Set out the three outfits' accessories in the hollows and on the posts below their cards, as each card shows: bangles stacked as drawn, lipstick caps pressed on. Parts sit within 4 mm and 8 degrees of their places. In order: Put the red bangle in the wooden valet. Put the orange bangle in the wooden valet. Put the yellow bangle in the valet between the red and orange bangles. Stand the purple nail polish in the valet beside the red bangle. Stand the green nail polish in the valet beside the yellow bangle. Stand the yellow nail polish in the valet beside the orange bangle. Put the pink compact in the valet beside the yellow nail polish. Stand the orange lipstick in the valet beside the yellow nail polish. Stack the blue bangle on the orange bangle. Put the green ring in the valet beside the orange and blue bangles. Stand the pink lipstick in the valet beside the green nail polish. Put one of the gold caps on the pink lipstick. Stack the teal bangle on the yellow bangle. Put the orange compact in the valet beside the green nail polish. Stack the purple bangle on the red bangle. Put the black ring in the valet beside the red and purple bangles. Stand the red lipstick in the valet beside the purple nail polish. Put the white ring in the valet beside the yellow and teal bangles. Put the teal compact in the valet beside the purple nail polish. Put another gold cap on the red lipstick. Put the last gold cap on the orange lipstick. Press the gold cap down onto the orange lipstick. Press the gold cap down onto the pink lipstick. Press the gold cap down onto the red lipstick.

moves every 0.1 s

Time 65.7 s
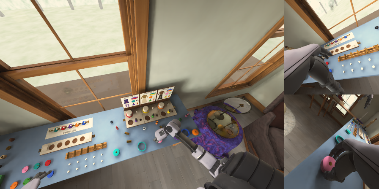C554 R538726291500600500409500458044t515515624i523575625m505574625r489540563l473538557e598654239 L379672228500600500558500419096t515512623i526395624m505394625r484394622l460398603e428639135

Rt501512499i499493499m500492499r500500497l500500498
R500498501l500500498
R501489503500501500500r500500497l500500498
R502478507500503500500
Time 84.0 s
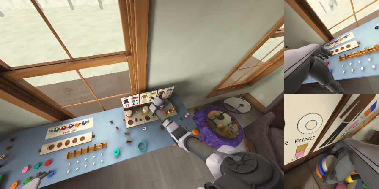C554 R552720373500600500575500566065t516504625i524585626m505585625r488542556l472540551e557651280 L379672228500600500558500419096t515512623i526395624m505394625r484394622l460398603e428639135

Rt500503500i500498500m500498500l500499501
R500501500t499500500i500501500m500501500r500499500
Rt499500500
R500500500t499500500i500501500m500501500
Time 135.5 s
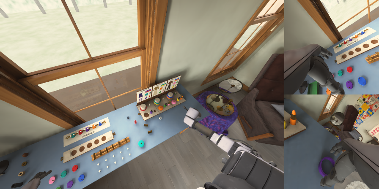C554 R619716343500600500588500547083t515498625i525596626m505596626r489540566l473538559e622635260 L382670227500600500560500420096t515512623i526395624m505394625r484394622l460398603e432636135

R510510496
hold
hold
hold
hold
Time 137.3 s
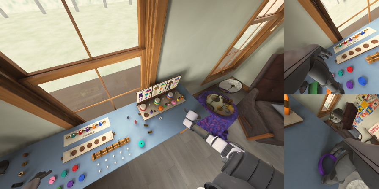C554 R621725342500600500589500545069t515503625i524586626m505587626r489540566l473538559e616641259 L381670227500600500560500420096t515512623i526395624m505394625r484394622l460398603e432636135

Rt501512500i500497500m500495499r500500497l500500497
Rt501512500i500495500m500494499
Rr500500497l500500498
Rt500512500i500493500m500493499r500500497l500500498
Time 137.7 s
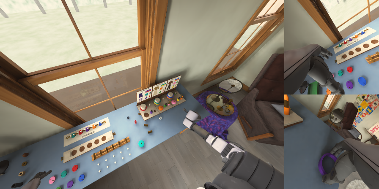C554 R621725342500600500589500545066t515505624i524586625m505587625r489540563l473538557e616641259 L381670227500600500560500420096t515512623i526395624m505394625r484394622l460398603e432636135

R499499501l500500498
R493493505r500500497l500500498
R485484511
R477475517t501512500i500494500r500501497l500501498
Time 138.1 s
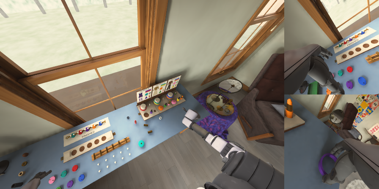C554 R618722344500600500589500545065t514505624i524586626m505586625r489540559l473538554e615641260 L381670227500600500560500420096t515512623i526395624m505394625r484394622l460398603e432636136

R470469522
R466465524
R467466524t502512500r500501499l500501498
R472471520
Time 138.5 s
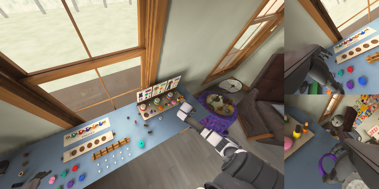C554 R605709354501600500589499545065t515505624i524586626m505586625r488541557l473539552e611642267 L381670227500600500560500420096t515512623i526395624m505394625r484394622l460398603e432636135

R477477516
R487487509r500501499l500501499
hold
hold
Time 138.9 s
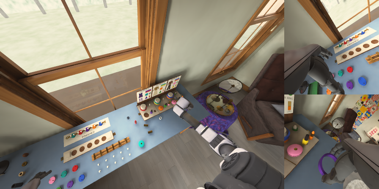C554 R599702358501600500589500545065t515505624i524586626m505586625r488542556l472540551e607643270 L381670227500600500560500420096t515512623i526395624m505394625r484394622l460398603e432636135

hold
hold
hold
R500500500 B499499503
B496498513
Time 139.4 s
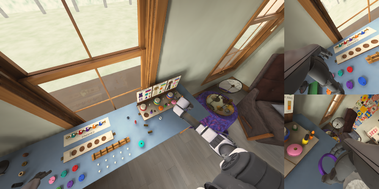C554 R599703358500600500589500545065t515505624i524586626m505586625r488543556l472540550e607643270 L381670227500600500560500420096t515512623i526395624m505394625r484394622l460398603e432636135

B493497528
B489496543
B485494556
Rt500512500 B482493566
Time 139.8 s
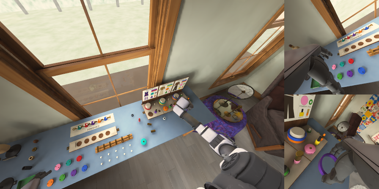C554 R599700357500600500589500546065t515505624i524586626m505586625r488543556l472540550e607640269 L382667225500600500560500420096t515512623i526395624m505394625r484394622l460398603e433634133

B481492572
B480492576
B480491576
B481492574
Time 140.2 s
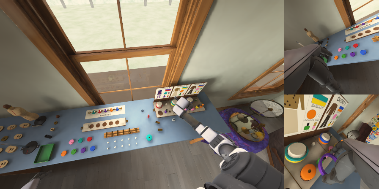C554 R596700358501600500588499547065t515505624i524586626m505586625r488543556l472540550e606640270 L382667222500600500562500421096t515512623i526395624m505394625r484394622l460398603e435633131

B482492569
B484494561
B487495548
B491497534
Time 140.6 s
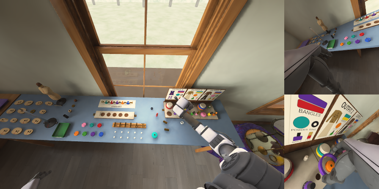C554 R592697353501600500589499545065t515505624i524586626m505586625r488543556l472540550e600637266 L374664222500600500560500420096t515512623i526395624m505394625r484394622l460398603e425630130

B495498520
hold
hold
hold
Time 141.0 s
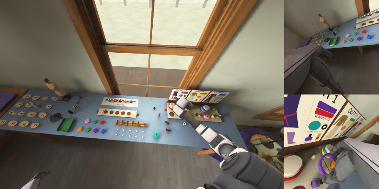C554 R598698357501600500589500545065t515505624i524586626m505586625r488543556l472540550e606638269 L380665227500600500559500420096t515512623i526395624m505394625r484394622l460398603e430631135

hold
hold
hold
R490503507500501500500
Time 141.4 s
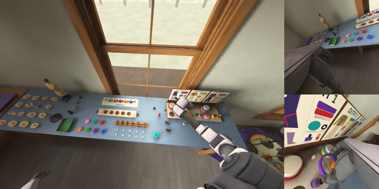C554 R598698357501600500589499545065t515505624i524586626m505586625r488543556l472540550e606638269 L380665227500600500559500420096t515512623i526395624m505394625r484394622l460398603e430631135

R480507516500502500500
R467510525500504500500
R462512530500505500500
R463511528500505500500
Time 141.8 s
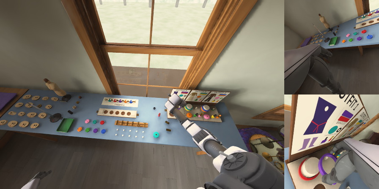C554 R585702367500600499592500539065t515505624i524586626m505586625r488543556l472540550e587643277 L380665227500600500559500420096t515512623i526395624m505394625r484394622l460398603e430632135

R469509522500504500500
R482505512
hold
R501500500
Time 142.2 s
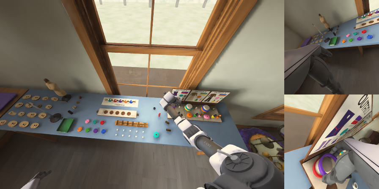C554 R578704372500600499593500537065t515505624i524586626m505586625r488543556l472540550e574643283 L380665227500600500559500420096t515512623i526395624m505394625r484394622l460398603e430632135

hold
R500500501501500500500
R501502503
R503506504501500501500
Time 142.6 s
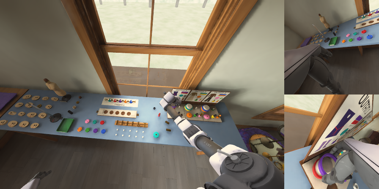C554 R578704372500600500593500537065t515505624i524586626m505586625r488543556l472540550e574643284 L380665227500600500559500420096t515512623i526395624m505394625r484394622l460398603e430631135

R502515504
R501523501
R499520500
R500512500
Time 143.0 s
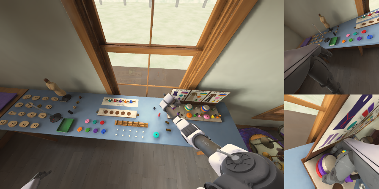C554 R579712373499600500593501537065t515505624i524585626m505586625r488543556l472540550e571642285 L380665227500600500559500420096t515512623i526395624m505394625r484394622l460398603e430631135

R501504500
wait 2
R500500500
Rt501509500i500496500m500495500
Rt500503500i500499500m500498500
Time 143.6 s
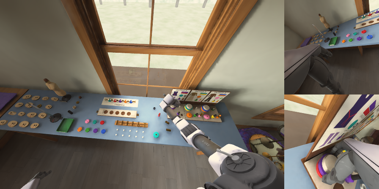C554 R579713373499600501593500537065t515505624i524586626m505586625r488543556l472540550e571642285 L380665227500600500559500420096t515512623i526395624m505394625r484394622l460398603e430631135

R500501500t500499500i500501500m500501500
hold
Ri500501500m500501500
R500499500t500499500i500501500m500501500
R500496500t500497500i500503500m500503500
R499487500t500495500i501507500m500506500r500499503l500499503
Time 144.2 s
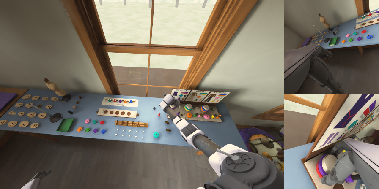C554 R579712373499600501593500537071t515502624i524588626m505589625r488543556l472540550e571642285 L380665227500600500559500420096t515512623i526395624m505394625r484394622l460398603e430631135

R497477500500498500500t500502500i500498500m500498500r500497510l501497509
R492471500500496499500t500508500i499492500m500492500
R486472499500495499500t500511500i499489500m500488500
R477479498500494500500t500511500i499490500m500489500r500500502
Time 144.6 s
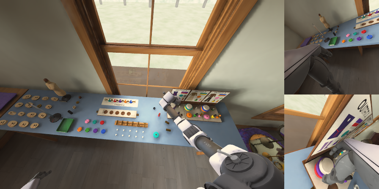C554 R576702373500600501591499541060t515508624i524583626m505583625r489540565l473537559e574643283 L380665227500600500559500420096t515512623i526395624m505394625r484394622l460398603e430631135

R470487497499492500500t500511500i499490500m500489500
R461498497499490500500t500511500i500495500m500495500
R453507497500489500500t500503500i500495500m500496500
R450516496500488500500t500503500
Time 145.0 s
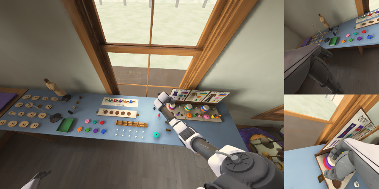C554 R563699372500600500586500551040t515519624i523575626m505574625r489540566l473537559e566645280 L380665227500600500559500420096t515512623i526395624m505394625r484394622l460398603e430632135

R448520495500487500500t500501500
R449523496500488500500t501506499i500496499m500497499r500500499l500500499
R451524496500488500500t500502500i500500499m500499500r500501500l500500501
R462523497500491500500i500501500
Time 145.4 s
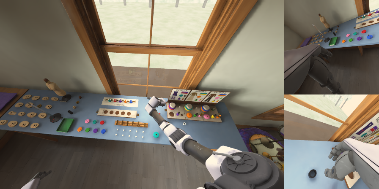C554 R539709370501600500574499567033t515523624i523570625m505571625r489540565l473537559e551645278 L380665227500600500559500420096t515512623i526395624m505394625r484394622l460398603e430632135

R473520497500494500500r500500501l500500501
R486512499500497501500m500501500
hold
hold
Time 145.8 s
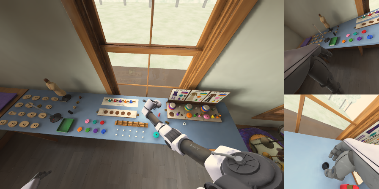C554 R532714369500600500570500571035t515522624i523572625m505572625r489540566l473537560e546644279 L380665227500600500559500420096t515512623i526395624m505394625r484394622l460398603e430632135

hold
R500510500
R501519501t500502500i500498500m500499500
R501519501t500506500i500495500m500495500
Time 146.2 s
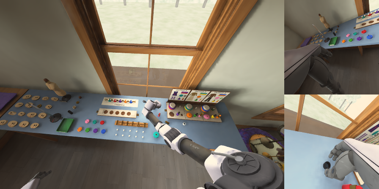C554 R532718369500600500570500571035t515522624i523572625m505572625r489540566l473537560e545643280 L380665227500600500559500420096t515512623i526395624m505394625r484394622l460398603e430631135

R500511500
R500504500t500505500i500495500m500495500
Rt500505500i500495500m500495500
Rt500504500i500495500m500495500
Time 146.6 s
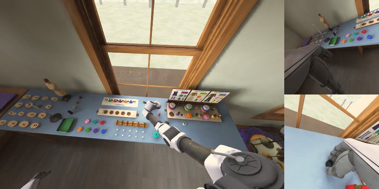C554 R532721369500600500570500571021t515529625i522565625m505565625r489540566l473537560e544642281 L380665227500600500559500420096t515512623i526395624m505394625r484394622l460398603e430631135

R500500500t500504500i500495500m500495500
Rt500499500i500499500m500495500
Rt501505498i500498499m500499499r500500499l500500499
Rt501510497i500496498m500499498r500500498l500500498
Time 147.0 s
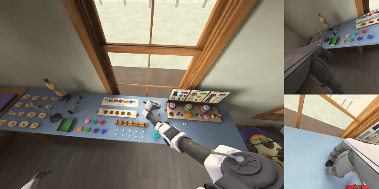C554 R532721369500600500570500571019t515529625i522563626m505562626r489540566l473537560e544642281 L380665227500600500559500420096t515512623i526395624m505394625r484394622l460398603e430631135

Rt501515496i500494498m500497498r500500497l500500497
Rt501512497m500495498r500500497
Rr500500497l500500497
R500498500r500500497
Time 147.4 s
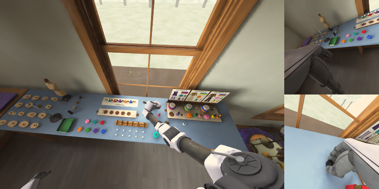C554 R532721369500600500570500571017t515531624i522564625m505563625r489540562l473537556e544642281 L380665227500600500559500420096t515512623i526395624m505394625r484394622l460398603e430631135

R503489500r500500497l500500498
R508479501500501500500r500500497l500500498
R519472501500503500500
R530471501500505500500r500501497l500501498
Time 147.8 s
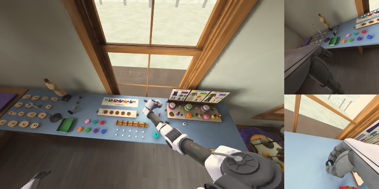C554 R536714370500600500572500570017t515531624i522564625m505563625r489540559l473537554e548645278 L380665227500600500559500420096t515512623i526395624m505394625r484394622l460398603e430631135

R541475501500505500500
R547481501500506499500
R551487501500506499500r500501499l500501499
R551491502500506500500
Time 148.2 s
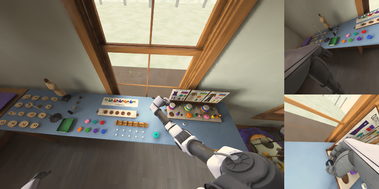C554 R554705370500600501577499564017t515531624i522564625m505563625r488541556l473539552e563647277 L380665227500600500559500420096t515512623i526395624m505394625r484394622l460398603e430631135

R553494502500507500500
R554495502500507500500r500501500l500501499
R554497501500507500500
R553499501500506500500
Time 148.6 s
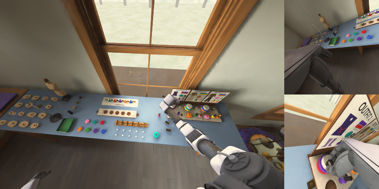C554 R576703371500600501583500556017t515531624i522564625m505563625r488543556l472540551e580645278 L380665227500600500559500420096t515512623i526395624m505394625r484394622l460398603e430631135

R552503501500506500500
R548506502500505499500
R535511501500504499500
R522514500
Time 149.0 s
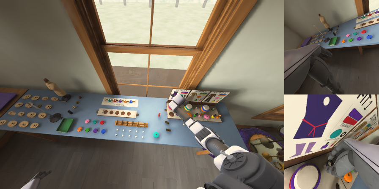C554 R595706371500600500587499550017t515531624i522564625m505563625r488543556l472540551e590641279 L380665227500600500559500420096t515512623i526395624m505394625r484394622l460398603e430631135

R510510500500501500500
hold
hold
hold
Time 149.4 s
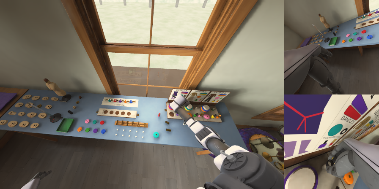C554 R598708371500600500587500549017t515531624i522564625m505563625r488543556l472540551e591640280 L380665227500600500559500420096t515512623i526395624m505394625r484394622l460398603e430631135

hold
hold
hold
R499500500
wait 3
R500502500
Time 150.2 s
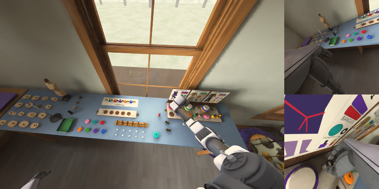C554 R598708371500600500587499549017t515531624i522564625m505563625r488543556l472540551e590641280 L380665227500600500559500420096t515512623i526395624m505394625r484394622l460398603e430631135

R499506500
R499515500
R499522499
R499520499
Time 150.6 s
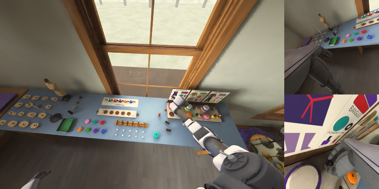C554 R597714371500600500587500549017t515531624i522564625m505563625r488543556l472540551e587641281 L380665227500600500559500420096t515512623i526395624m505394625r484394622l460398603e430631135

R500512499
R500504500
hold
hold
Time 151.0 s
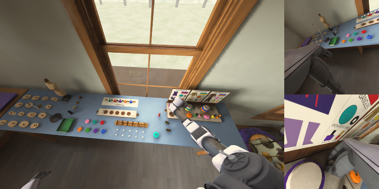C554 R597717371500600500587500549017t515531624i522564625m505563625r488543556l472540551e585642281 L380665227500600500559500420096t515512623i526395624m505394625r484394622l460398603e430631135

hold
R500501500t501505499i500497499m500497499
Rt500501500i500499500m500499500
R500501501t500499500i500501500m500501500
hold
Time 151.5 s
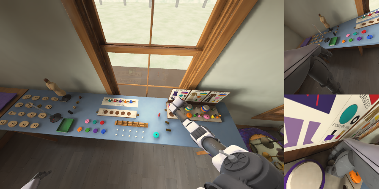C554 R597717371500600500587499549019t515530624i522564625m505563625r488543556l472540551e584642281 L380665227500600500559500420096t515512623i526395624m505394625r484394622l460398603e430631135

R500499500t500499500i500501500m500501500
R500496499i500502500m500502500
R500485499t500495500i500505500m500506500
R499473500t500499500i500501500m500502500r500499503l500499502
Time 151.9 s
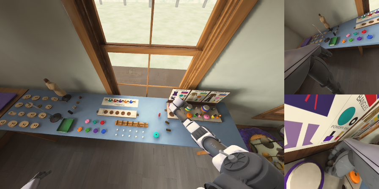C554 R597715371500600500587499549024t515528624i522567625m505567625r488543556l472540551e586642280 L380665227500600500559500420096t515512623i526395624m505394625r484394622l460398603e430631135

R493464498t500496500i500503500m500503500r500498506l500498505
R484465494499499501500r500498507l501498505
R470474487499498501500r500499505l500499505
R460487483499497500500r500499504l500500504
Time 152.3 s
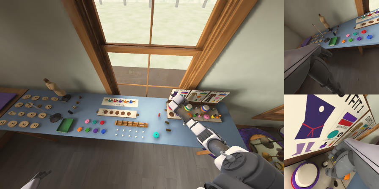C554 R591701369500600500586500550030t515524624i523570625m505569625r489540563l473538557e592641277 L380665227500600500559500420096t515512623i526395624m505394625r484394622l460398603e430631135

R450497479500497500500
R445502478500497500500
R443504478500497500500
R444504478499497500500
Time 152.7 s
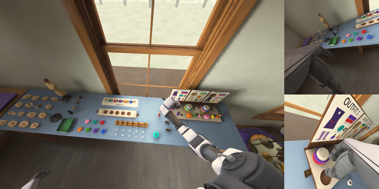C554 R569701360500600501584499554031t515524624i523570625m505569625r489540566l473538559e579648269 L380665227500600500559500420096t515512623i526395624m505394625r484394622l460398603e430632135

R446504478499497500500
R447504478500497500500
R453504481
R463503485500499501500
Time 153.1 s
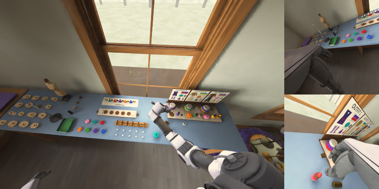C554 R548702351501600500582499557031t515524624i523570625m505569625r489540566l473538559e562652262 L380665227500600500559500420096t515512623i526395624m505394625r484394622l460398603e430632135

R479501492500499501500
hold
hold
hold
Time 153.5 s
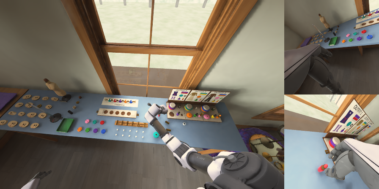C554 R542703349500600500582500558031t515524624i523570625m505569625r489540566l473538559e558652260 L380665227500600500559500420096t515512623i526395624m505394625r484394622l460398603e430631135

hold
hold
R500512500
R499524500
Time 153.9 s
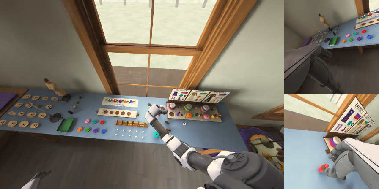C554 R543704349500600500582500558031t515524624i523570625m505569625r489540566l473538559e558652260 L380665227500600500559500420096t515512623i526395624m505394625r484394622l460398603e430631135

R499530499
R499528500t500502500i500498500m500499500
R500521500500500500500t500506500i500495500m500495500
R500512500i500495500
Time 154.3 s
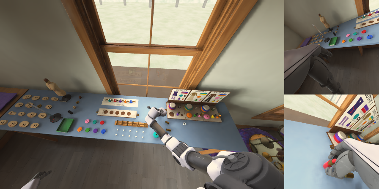C554 R542716348500600500582500558024t515528624i522567625m505566625r489540566l473538559e556652261 L380665227500600500559500420096t515512623i526395624m505394625r484394622l460398603e430631135

R500505500t500505500i499495500m500495500
Rt500504500i499495500m500495500
Rt500504500i499495500m500495500
Rt500505500i499494500m500495500
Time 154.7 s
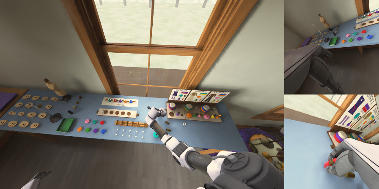C554 R542717349500600500582500558015t514531625i522562626m505561625r489540566l473538559e556652261 L380665227500600500559500420096t515512623i526395624m505394625r484394622l460398603e430631135

Rt501501500i500498500m500499500
Rt501506498i500497499m500499499
Rt501511497i500496498m500497498r500501498l500500498
Rt501513496i500494498m500495498r500500497
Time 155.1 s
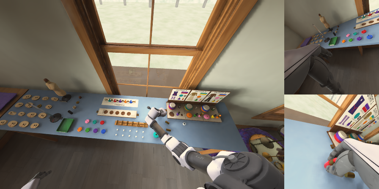C554 R542717348500600500582500558014t515532625i522561626m505561625r489540565l473538559e556652261 L380665227500600500559500420096t515512623i526395624m505394625r484394622l460398603e430631135

Rm500495498r500500497l500500497
Ri499492498m500494498r500500497
Rr500500497l500500498
Rr500500497l500500498
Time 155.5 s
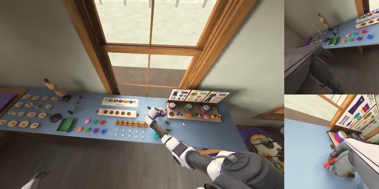C554 R542717349500600500582500558013t514533624i522561626m505560625r489540561l473538555e556652261 L380665227500600500559500420096t515512623i526395624m505394625r484394622l460398603e430631135

R502498500
R509491500500499500500r500501497l500501498
R520483501
R534475501500497500500r500501498l500501498
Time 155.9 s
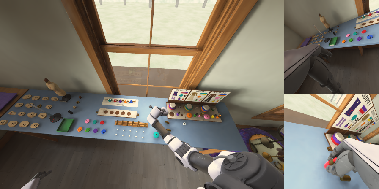C554 R548712349500600500581500559013t514533624i522561626m505560625r488541557l473539553e560652260 L380665227500600500559500420096t515512623i526395624m505394625r484394622l460398603e430631135

R544472501500496500500
R551471501500496499500r500501499l500501498
R551472501500496500500
R551473501499496500500
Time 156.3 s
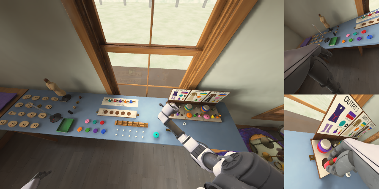C554 R568700349500600500577500564013t514533624i522561626m505560625r488542556l472540551e582651259 L380665227500600500559500420096t515512623i526395624m505394625r484394622l460398603e430631135

R552475501499495500500
R551481501500495500500
R547489501500496500500
R540499501500497500500
